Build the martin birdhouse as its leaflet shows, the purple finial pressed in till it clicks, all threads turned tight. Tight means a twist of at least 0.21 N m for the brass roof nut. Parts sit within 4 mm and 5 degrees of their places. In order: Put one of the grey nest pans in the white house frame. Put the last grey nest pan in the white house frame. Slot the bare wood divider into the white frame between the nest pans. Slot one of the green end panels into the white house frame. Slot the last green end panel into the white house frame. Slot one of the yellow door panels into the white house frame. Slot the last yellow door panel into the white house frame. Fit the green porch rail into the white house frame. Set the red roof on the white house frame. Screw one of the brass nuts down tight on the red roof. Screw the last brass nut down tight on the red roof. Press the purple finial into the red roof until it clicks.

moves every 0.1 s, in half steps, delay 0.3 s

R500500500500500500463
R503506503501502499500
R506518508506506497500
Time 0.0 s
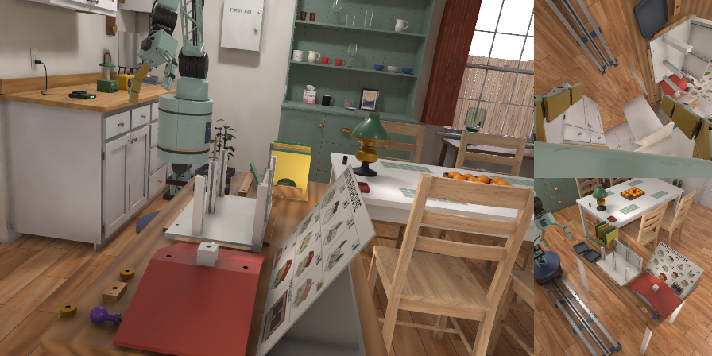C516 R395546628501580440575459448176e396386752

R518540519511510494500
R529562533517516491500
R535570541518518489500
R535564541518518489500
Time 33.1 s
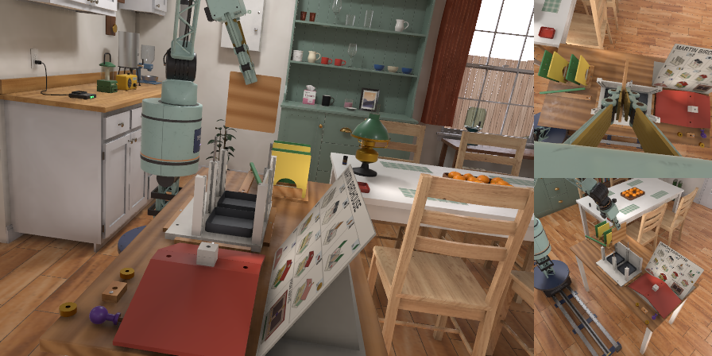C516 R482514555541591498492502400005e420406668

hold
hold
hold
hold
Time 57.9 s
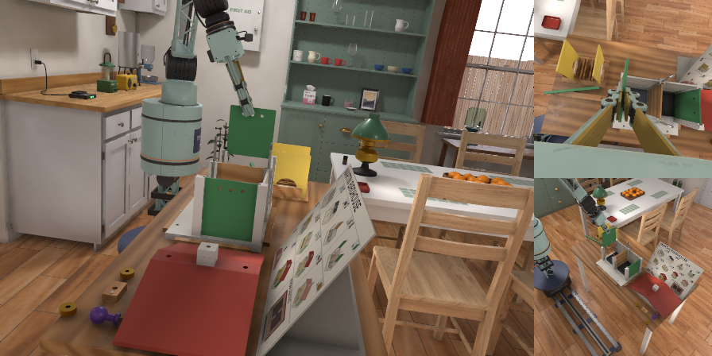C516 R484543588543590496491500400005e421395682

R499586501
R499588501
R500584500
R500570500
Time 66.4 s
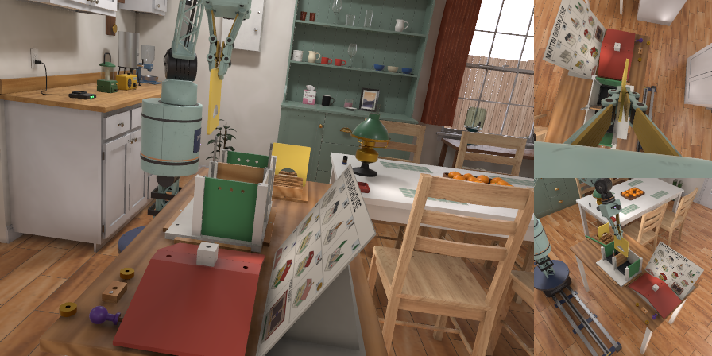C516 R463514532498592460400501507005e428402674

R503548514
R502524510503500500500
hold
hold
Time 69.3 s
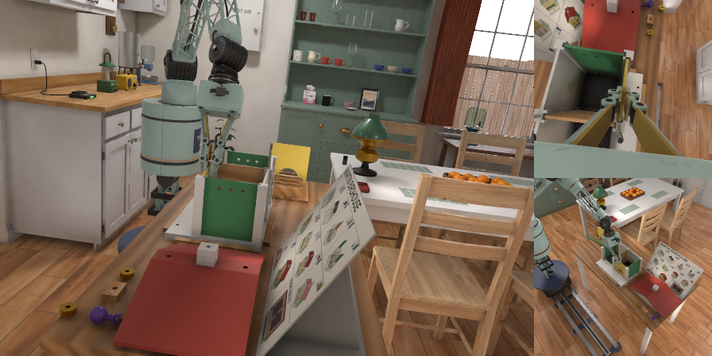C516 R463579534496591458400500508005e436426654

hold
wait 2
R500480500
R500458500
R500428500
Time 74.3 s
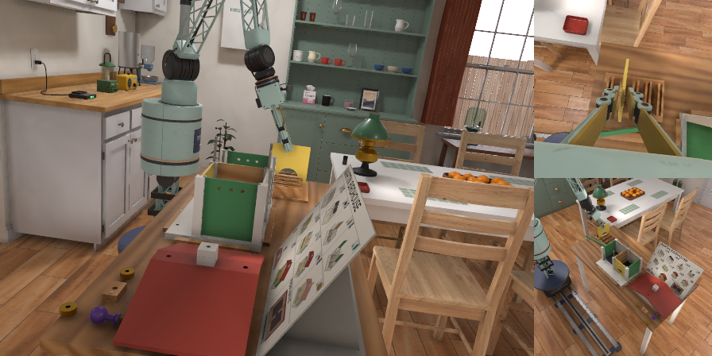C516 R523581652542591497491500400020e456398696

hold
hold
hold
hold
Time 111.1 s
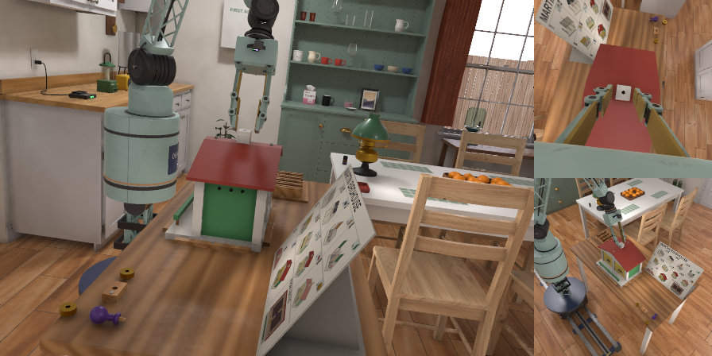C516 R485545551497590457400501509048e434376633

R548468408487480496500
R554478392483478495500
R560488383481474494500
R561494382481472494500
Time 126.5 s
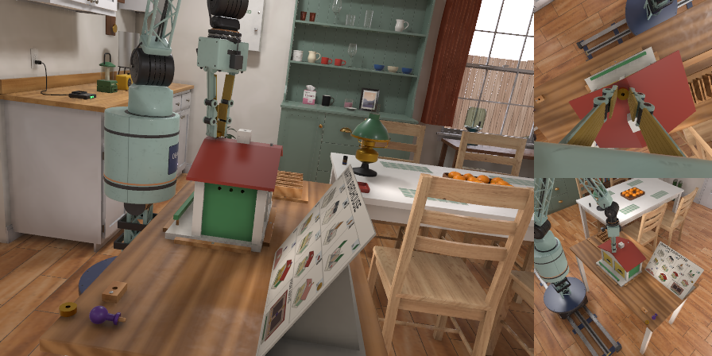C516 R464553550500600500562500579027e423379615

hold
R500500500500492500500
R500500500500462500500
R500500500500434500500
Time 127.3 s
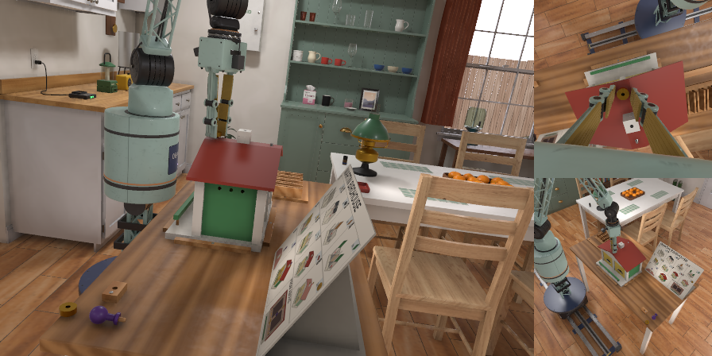C516 R464553550500600500541500591039e423379615

R501500501500418500500
R501500501500416500500
R500500500500416500500
R499500499500418500500
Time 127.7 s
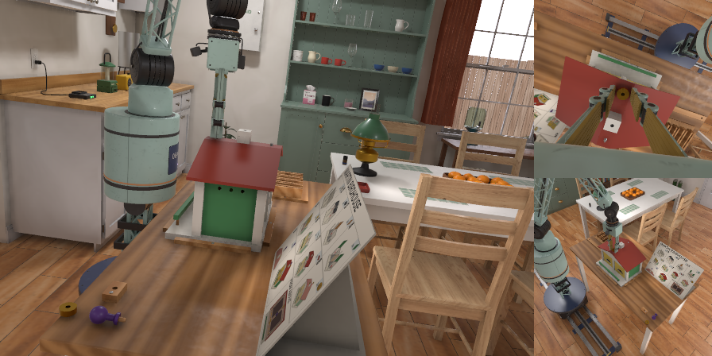C516 R464553550500600500481500598039e423379615

R500500500500418500500
R500500500500418500500
R500500500499416501500
R500500500499416501500
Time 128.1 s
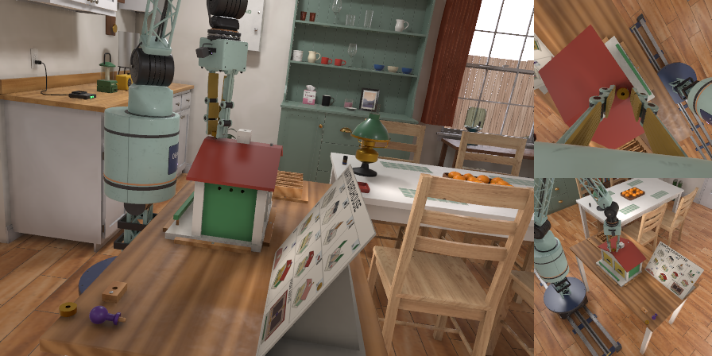C516 R464553550500600500429501570039e423379615

R501500501500416500500
R500500500501418501500
R499500499501418501500
R500500500500416500500
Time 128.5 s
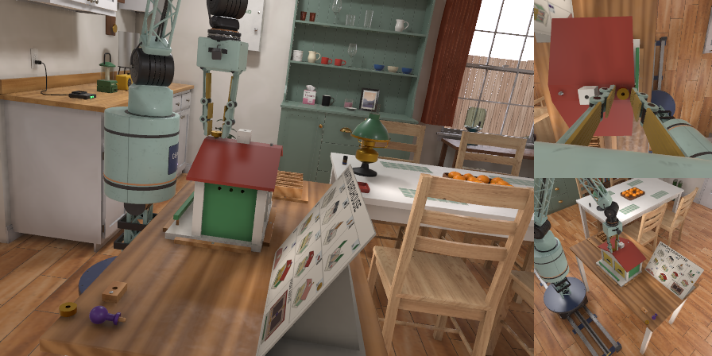C516 R464553550500600499402500517039e423379616

R499500501500416500500
R499500501500418500500
R500500500500418500500
R499500499500418500500
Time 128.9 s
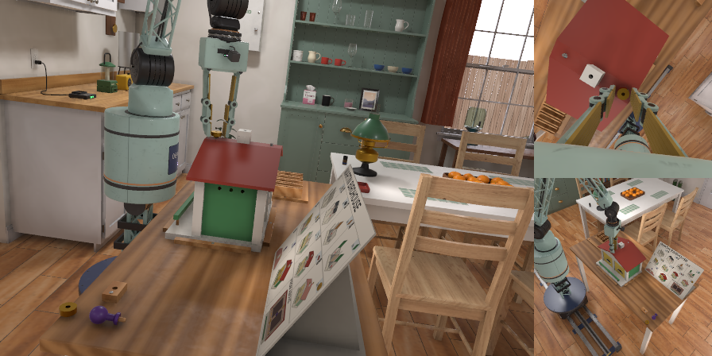C516 R464553550500600500409500458039e423379615

R500500500500416500500
R500500500500416500500
R500500500500418500500
R500500500500418500500
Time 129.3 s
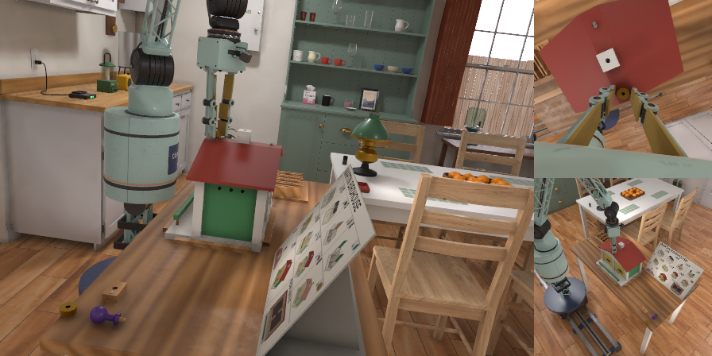C516 R464553550500600500449500414039e423379615

R501500499500418500500
R500500500500416500500
R500500500500416500500
R500500500500418500500
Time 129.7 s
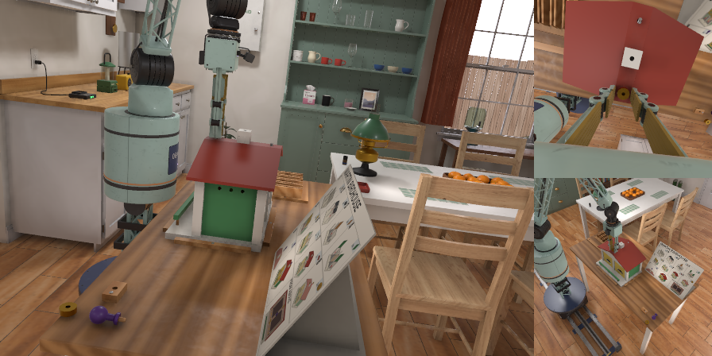C516 R464553550500600500507500400039e423379615

R500500500500418500500
R500500500500416500500
R500500500500416500500
R500500500500418500500
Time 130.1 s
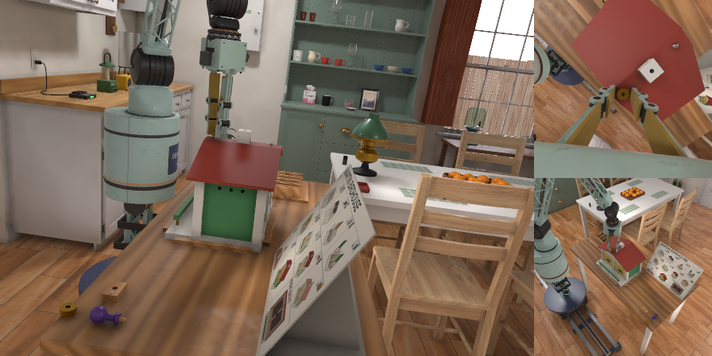C516 R464553550500600500562500422039e423379615

R500500500500418500500
R500500500500418500500
R500500500500442500500
R500500500500474500500
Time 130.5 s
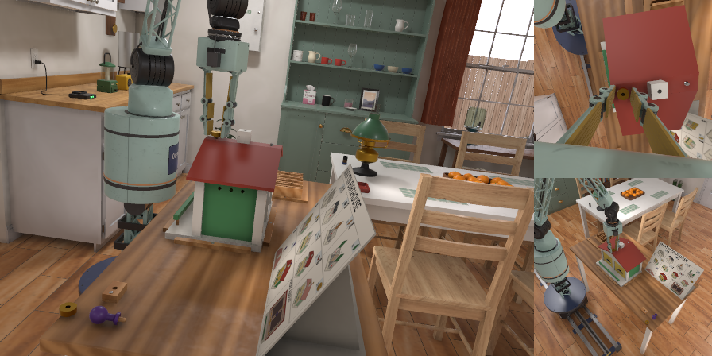C516 R464553550500600500596500471039e423379615

hold
R500500500500500500482
hold
hold
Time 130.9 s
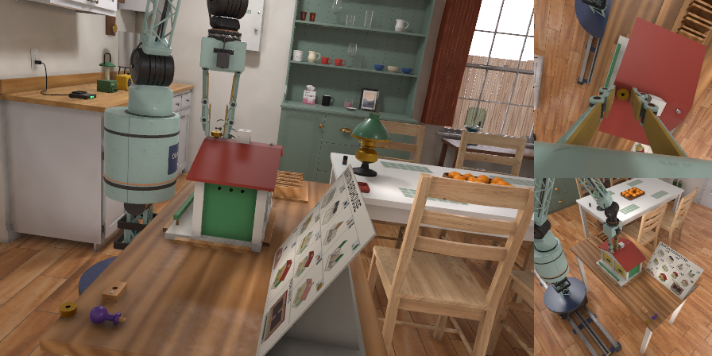C516 R464553550500600500599500512039e423379615

hold
R500500500500502500500
R500500500499524499500
R500500500499556499493
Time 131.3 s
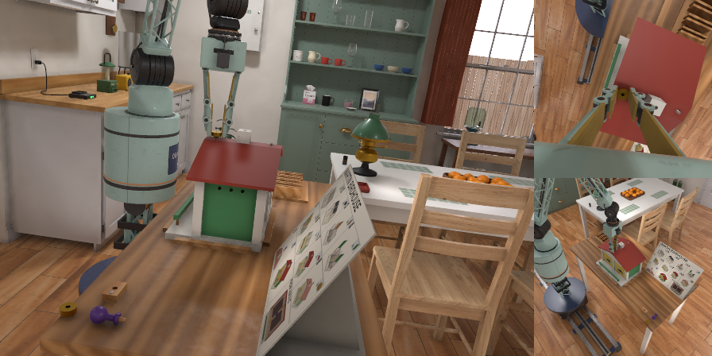C516 R464553550500600500599500512027e423379615

R500500500500578500504
R499500499500584500500
R499500499500584500500
R499500499500582500500
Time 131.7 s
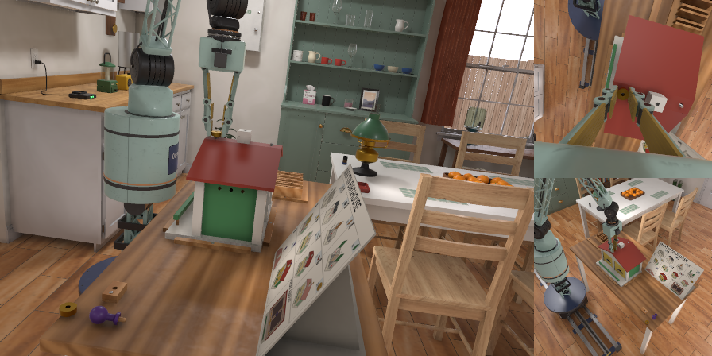C516 R464553550500600499600500494027e423379616

R500500500500582500500
R499500499500584500500
R497500500500584500500
R497500500500584500500
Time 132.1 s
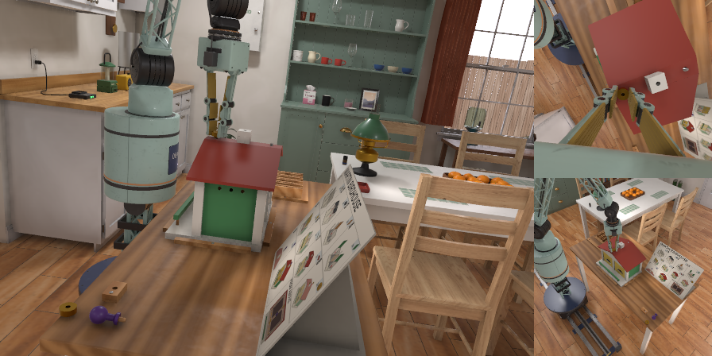C516 R464553550500600500578500438027e423379615

R499500501500582500500
R499500501500582500500
R499500501500582500500
R499500501500584500500
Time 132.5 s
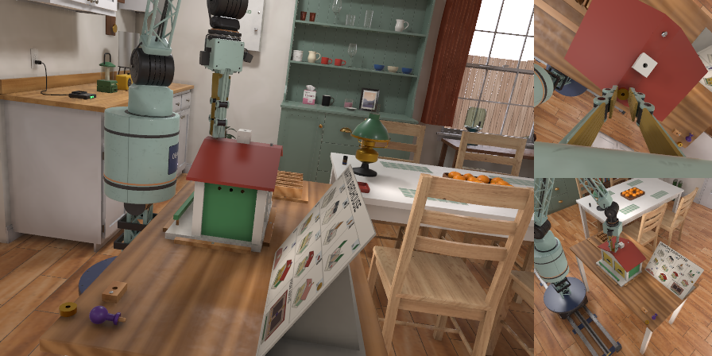C516 R464553550500600500529500404027e423379615

R499500501500584500500
R499500501500584500500
R499500501500584500500
R499500501500582500500
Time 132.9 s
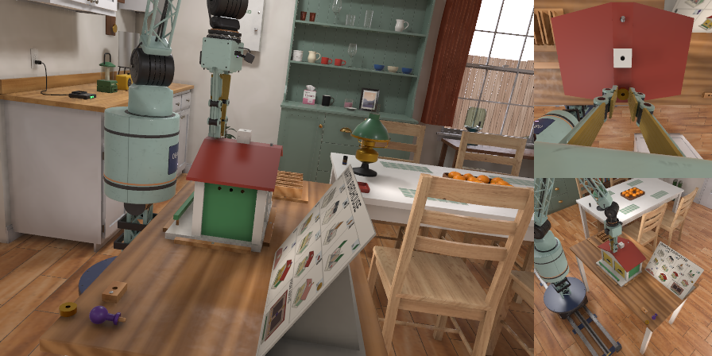C516 R464553550500600500470500405027e423379615

R499500501500582500500
R499500501500584500500
R500498503500584500500
R500498503500582500500
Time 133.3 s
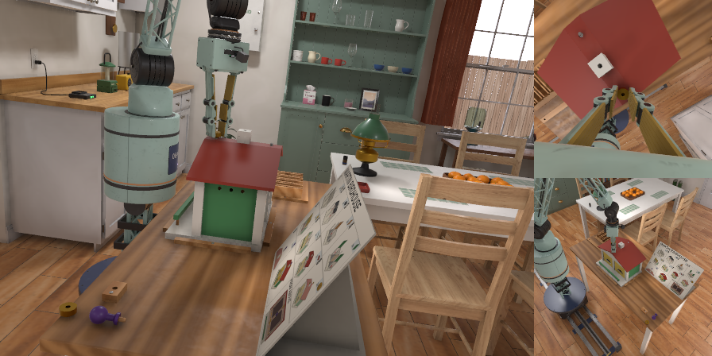C516 R464553550500600499421500439027e423379615

R500498503501582499500
R500498503501584499500
R500498503501584499500
R500498503500582500500
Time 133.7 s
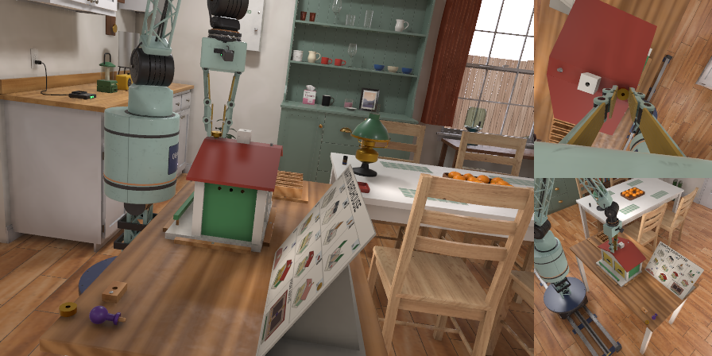C516 R464553550500600499400500494027e423379615

R501498501500582500500
R501498501500584500500
R501498501501584499500
R501498501500582497500
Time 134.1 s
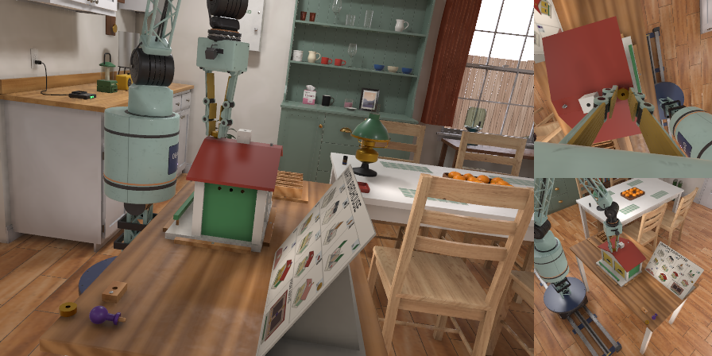C516 R464553550500600500415500552027e423379615

R501498501500582497500
R501498501500584500500
R501498501500584500500
R501498501500584500500
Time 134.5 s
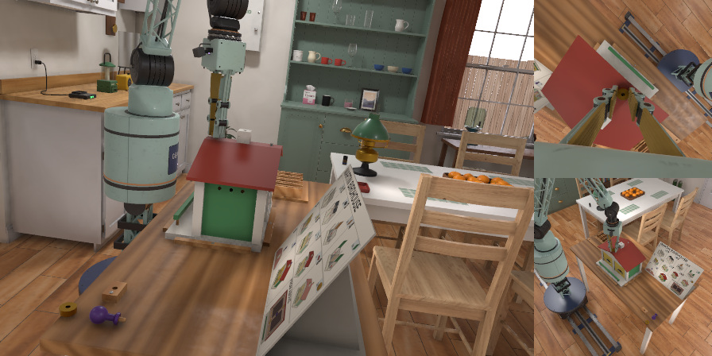C516 R464553550500600500459500591027e423379615

R501498501500582497500
R501498501500582497500
R500498500499570499500
R501498499500540500500
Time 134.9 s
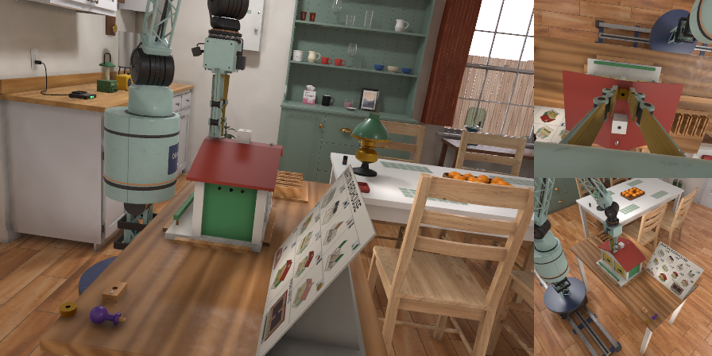C516 R464553550499600500519500598027e423379615

hold
R501498499500502500500
hold
hold
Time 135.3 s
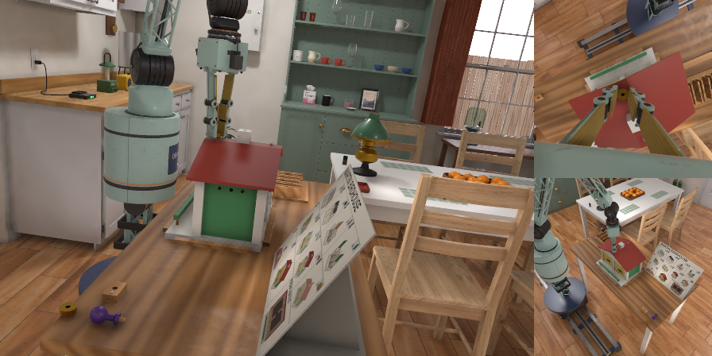C516 R464553550500600500561500579027e423379615

R500498500500498500512
hold
hold
hold
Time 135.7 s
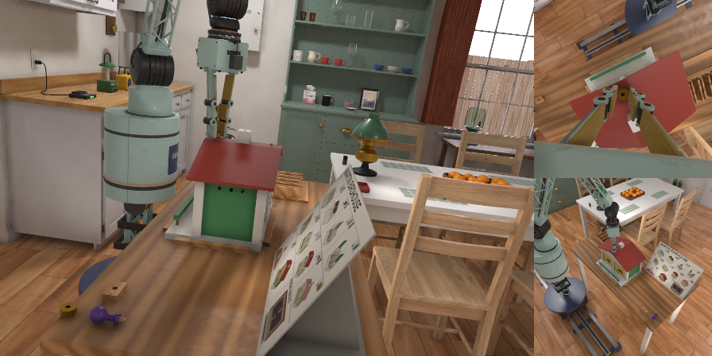C516 R464553550500600500562500578027e423379615

hold
hold
R500500500500488500500
R500500500500458500500
R500500500500430500500
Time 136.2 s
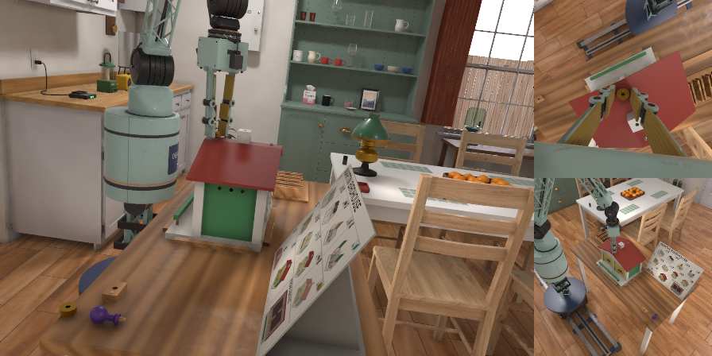C516 R464553550500600500562500579039e423379615

R501500501500418500500
R501500501500416500500
R500500500500416500500
R500500500500416500500
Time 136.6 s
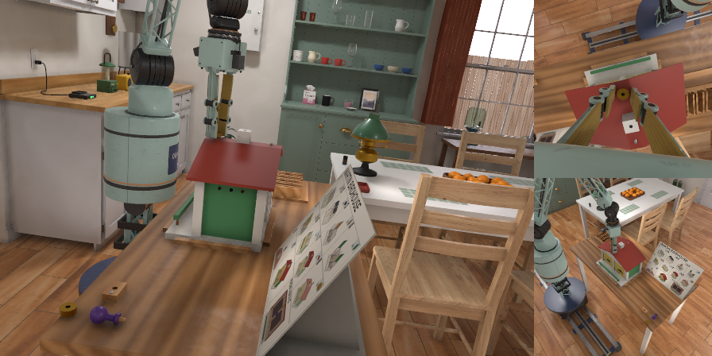C516 R464553550500600500538500592039e423379615

R500500500500418500500
R500500500500418500500
R500500500500416500500
R500500500500416500500
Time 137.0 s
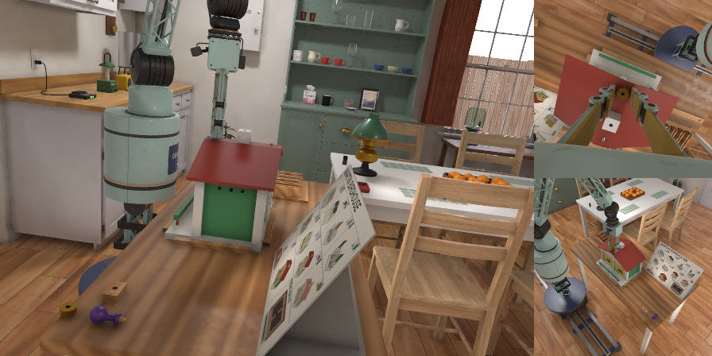C516 R464553550500600500478500598039e423379615

R500500500500416500500
R500500500500418500500
R500500500500418500500
R500500500500418500500
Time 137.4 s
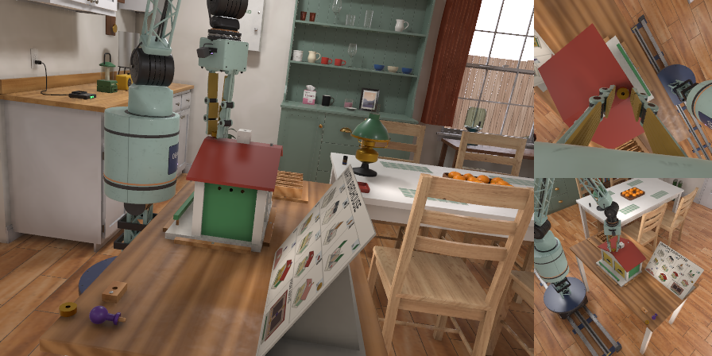C516 R464553550500600500427500568039e423379616

R500500500500416500500
R500500500500416500500
R500500500499418501500
R499500499499418501500
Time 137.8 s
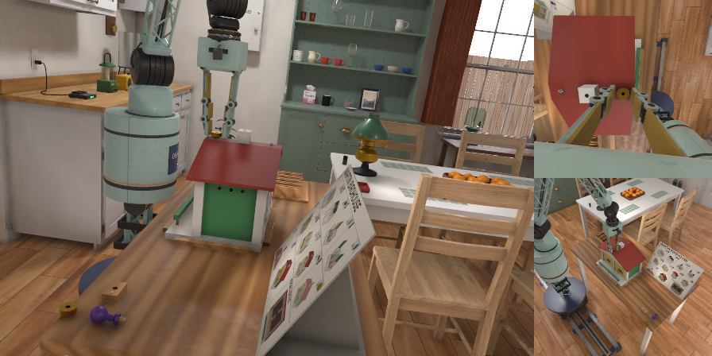C516 R464553550500600500401500515039e423379615

R500500500500418500500
R500500500500416500500
R500500500500416500500
R500500500500418500500
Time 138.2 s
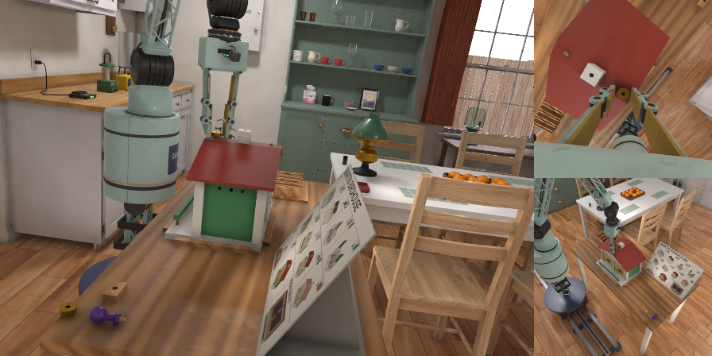C516 R464553550500600499410500456039e423379616

R499500499500418500500
R500500500500418500500
R500500500499416501500
R500500500499416501500
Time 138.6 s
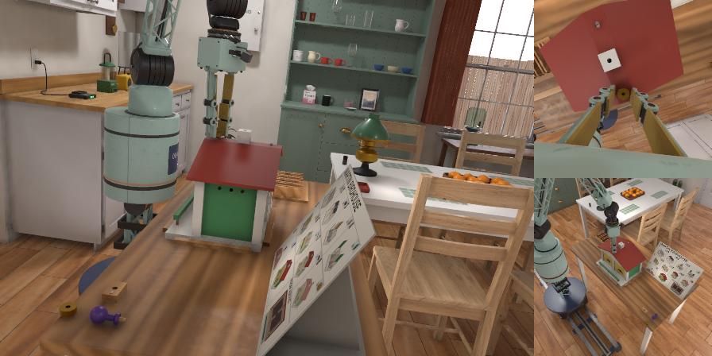C516 R464553550500600500452500413039e423379615

R500500500500416500500
R500500500500418500500
R500500500500418500500
R500500500500418500500
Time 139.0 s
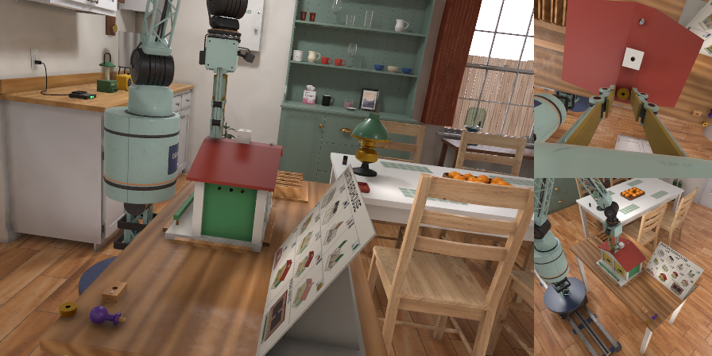C516 R464553550500600499510499401039e423379616

R499500499500418500500
R500500500500416500500
R500500500500416500500
R500500500499416501500
